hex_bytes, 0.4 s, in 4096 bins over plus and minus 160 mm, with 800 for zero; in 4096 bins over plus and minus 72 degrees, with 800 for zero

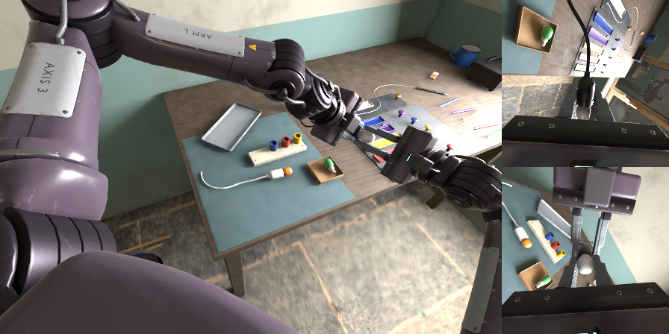R 270 387 405, -55 21 81, 30 -85 43, 25. L 246 390 430, 69 65 30, 46 -72 52, 27. Camera 614, 0 78 63, 100 0 0

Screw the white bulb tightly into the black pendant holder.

7FE7F68058028076BEA3B800800800800800800FFA
